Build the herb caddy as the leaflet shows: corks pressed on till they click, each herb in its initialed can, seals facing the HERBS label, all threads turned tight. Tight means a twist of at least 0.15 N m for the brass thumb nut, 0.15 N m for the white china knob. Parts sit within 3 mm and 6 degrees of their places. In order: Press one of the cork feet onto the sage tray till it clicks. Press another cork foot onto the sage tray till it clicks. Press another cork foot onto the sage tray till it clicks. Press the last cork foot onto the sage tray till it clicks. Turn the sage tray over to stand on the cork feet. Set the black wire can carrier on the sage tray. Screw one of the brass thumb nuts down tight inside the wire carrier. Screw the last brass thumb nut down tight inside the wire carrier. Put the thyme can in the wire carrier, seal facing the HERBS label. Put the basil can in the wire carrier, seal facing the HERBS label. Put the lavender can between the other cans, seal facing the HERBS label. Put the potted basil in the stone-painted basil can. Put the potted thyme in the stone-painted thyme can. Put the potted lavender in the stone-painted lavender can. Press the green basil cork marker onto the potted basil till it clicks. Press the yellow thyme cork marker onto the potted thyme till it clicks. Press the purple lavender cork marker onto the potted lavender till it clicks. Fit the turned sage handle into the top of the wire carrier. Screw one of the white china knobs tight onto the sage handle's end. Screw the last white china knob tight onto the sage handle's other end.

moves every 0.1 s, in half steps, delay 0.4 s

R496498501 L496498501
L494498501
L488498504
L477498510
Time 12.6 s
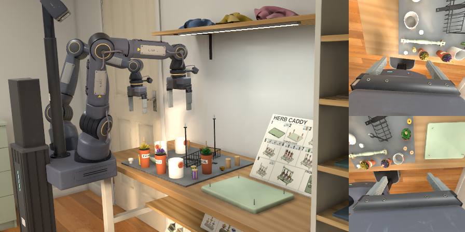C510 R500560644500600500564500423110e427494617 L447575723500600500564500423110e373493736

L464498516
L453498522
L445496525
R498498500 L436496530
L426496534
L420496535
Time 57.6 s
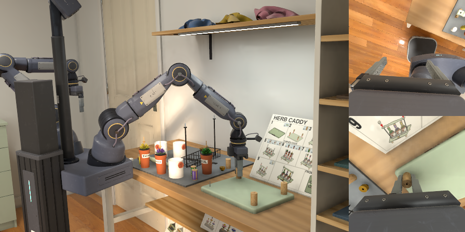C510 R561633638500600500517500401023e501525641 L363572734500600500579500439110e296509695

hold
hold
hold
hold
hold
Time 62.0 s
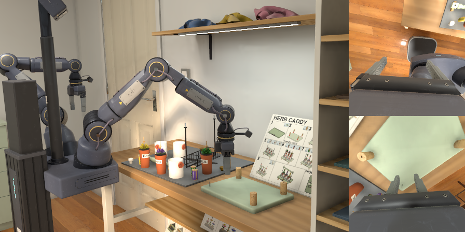C510 R545619610500600500501500400040e481518621 L367572736500600500567500426110e294509709

R516496627500470500500
R516498629502468500500
R516502623502470500500
R516506623500472500500
R515512621500476500500
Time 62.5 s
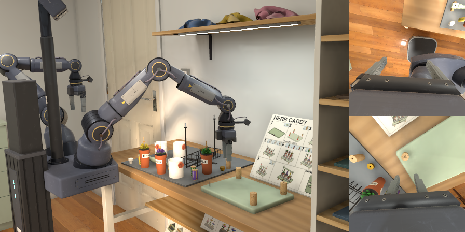C510 R549615640500600499521499402040e481518631 L367572737500600500567500426110e294509709

R515520607502482500500
R509530571502488500500
R504534536
R500522514
hold
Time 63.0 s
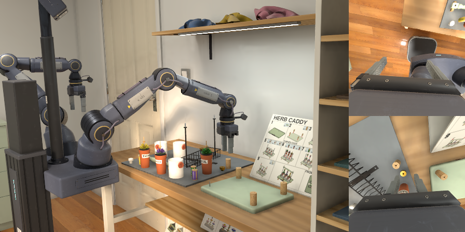C510 R554617674500600500546500411040e485529647 L367572737500600500567500426110e294509709

R498500498500498500500
hold
hold
hold
hold
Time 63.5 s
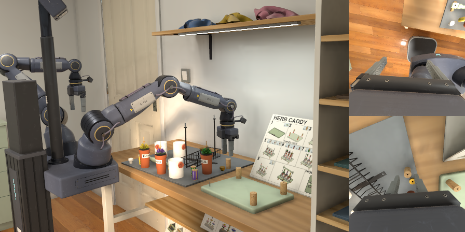C510 R555623682500600500549500413040e487537653 L367572737500600500567500426110e294509709

R500498498
R499498496
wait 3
R500514498
R500530498
R500540498
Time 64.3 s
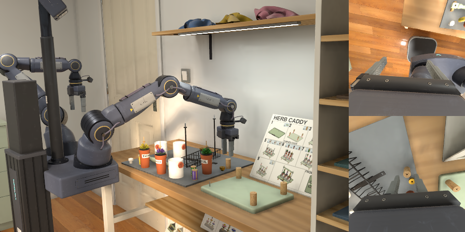C510 R555623681500600500550500413040e487537653 L367572737500600500567500426110e294509709

R500540498
R498538498
R498532498
R498518500
R500504500
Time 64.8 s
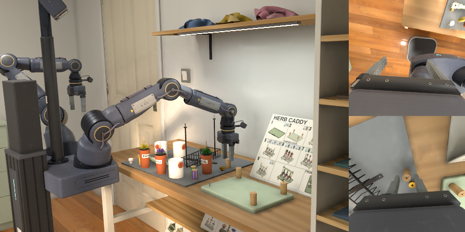C510 R555630681500600500550500413040e488540653 L367572737500600500567500426110e294509709

hold
hold
R498498498502502498460
hold
R498498498500500500500
R500498500
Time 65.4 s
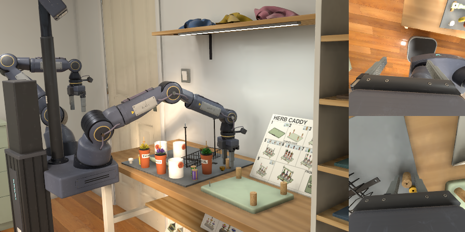C510 R555636681500600500550500413040e490543654 L367572737500600500567500426110e294509709

hold
hold
R498494498
R497472496
R494446489500502500500
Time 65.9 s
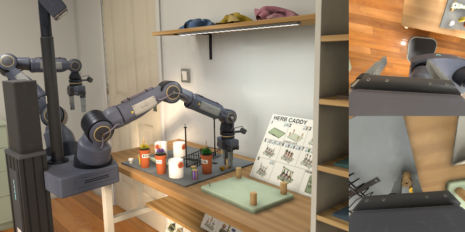C510 R555636681500600500549500413023e490543654 L367572737500600500567500426110e294509709

R481432456500508500500
R467432420500516500500
R457444397500522500500
R454458386500528500500
R451470380500532502500e461436447
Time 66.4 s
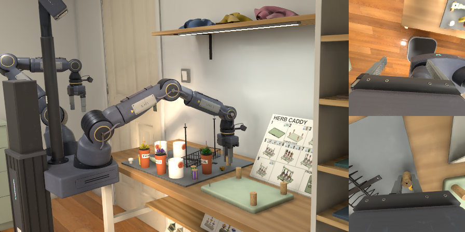C510 R555630680500600500549500413023e488539653 L367572737500600500567500426110e294509709

R450476376500532502500e461444447
R450482376498532500500
R450488378498532500500
R451498382500528502500
R454506392500522502500
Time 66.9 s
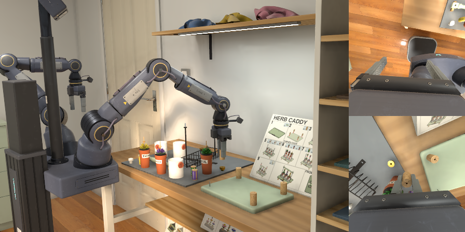C510 R544617653501600501528500404023e478517638 L367572737500600500567500426110e294509709

R467522422498514500500
R483532458
R493522483500502500500
hold
hold
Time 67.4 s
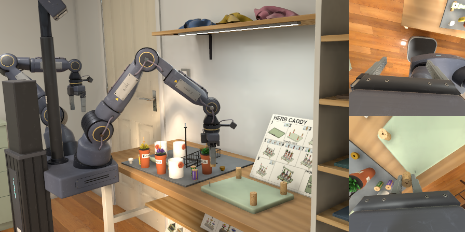C510 R531615621500600501501501400023e470507623 L367572737500600500567500426110e294509709

hold
hold
hold
R498500502
hold
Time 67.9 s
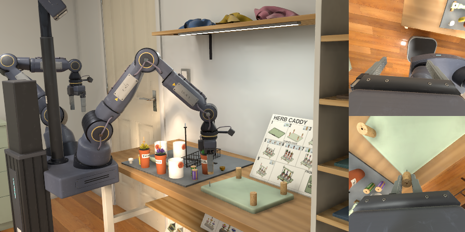C510 R529620615500600500498500400023e471508622 L367572737500600500567500426110e294509709

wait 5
R496508499
R494520499
R494526499
R496526499
R496524499
R498520498
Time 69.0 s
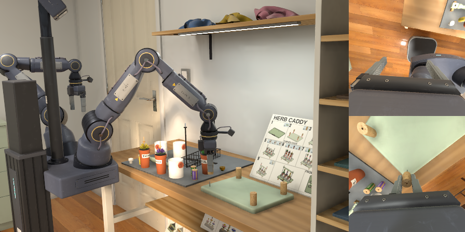C510 R529621616500600500498500400023e472508622 L367572737500600500567500426110e294509709

R498516498
R498514500
R498508500
hold
hold
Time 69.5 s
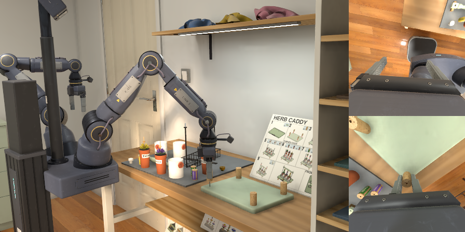C510 R528627615500600500499500400023e475511622 L367572737500600500567500426110e294509709

R498508498
R498520498
R500526500
R500524500
R498520500
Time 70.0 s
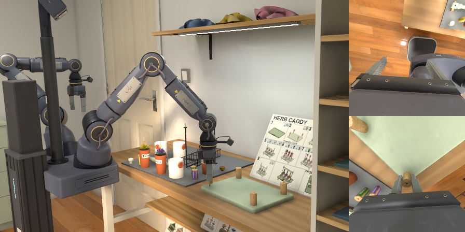C510 R528630615500600500498500400023e476512622 L367572737500600500567500426110e294509709

R498522500
hold
R498520500
R498512500
R498502500
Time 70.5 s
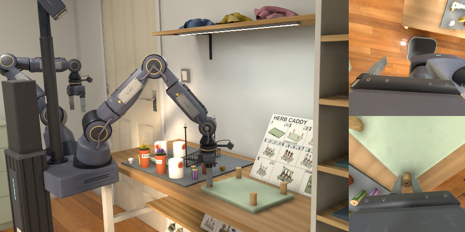C510 R528633615501600500498500400023e479515623 L367572737500600500567500426110e294509709

R498494500
R498486500
R498484500
hold
hold
R500496498
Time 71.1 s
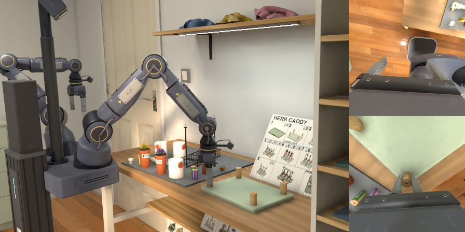C510 R528633615500600500498500400023e478514623 L367572737500600500567500426110e294509709

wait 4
R487500494
R471504486
R456504479
R445504474500498500500
R437502472
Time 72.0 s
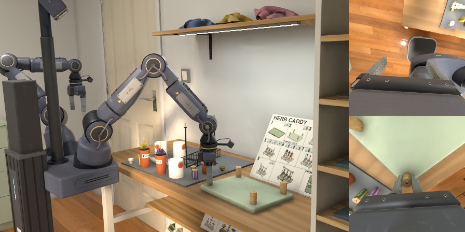C510 R528632615500600501499501400023e478514622 L367572737500600500567500426110e294509709

R431498471
R428498467
R428498467500500502500
R434498470500500502500
R443498473
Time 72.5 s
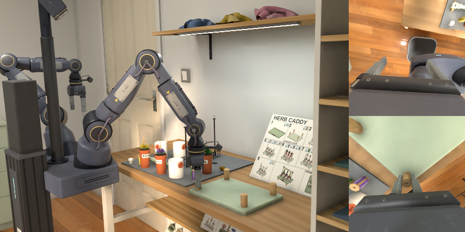C510 R515633609501600500501500400023e473509618 L367572737500600500567500426110e294509709

R454498479
R465498485
R481498493
hold
R500498498500500502500
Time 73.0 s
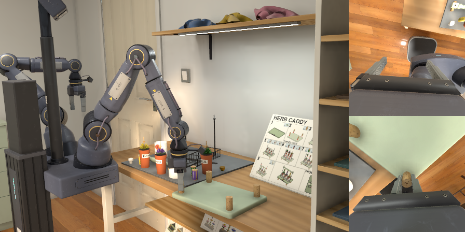C510 R498633601500600500502500400023e466504611 L367572737500600500567500426110e294509709

hold
R500498500
R498498498
R487498492
R477498485
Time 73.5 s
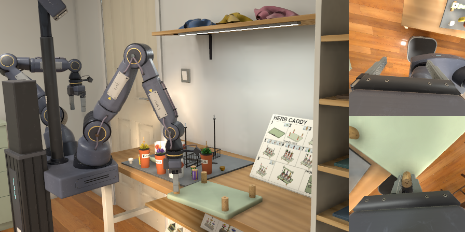C510 R495633599500600500501500400023e464503610 L367572737500600500567500426110e294509709

R482498489
hold
hold
hold
R500498498500498500527
hold
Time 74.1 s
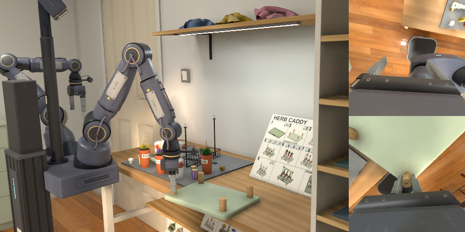C510 R492633597500600500502500400023e463503608 L367572736500600500567500426110e294509709

hold
hold
R498500500
R498500500
R498484500
R498458500
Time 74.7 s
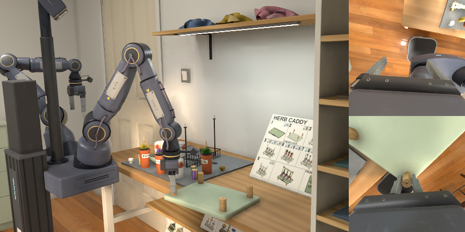C510 R492633597500600500502500400033e463503608 L367572736500600500567500426110e294509709

R500430490
R502408475500502498500
R505430455507506493500
R510490434518512485500
R516532424527516479500
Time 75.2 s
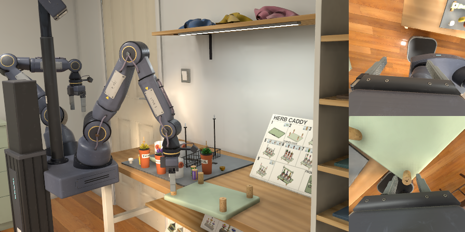C510 R492629597500600500502500400050e458500608 L367572736500600500567500426110e294509709

R517544439532520475500
R516538459538524472500
R515534469544526469500
R518532473551528466500
R518530475559528464500
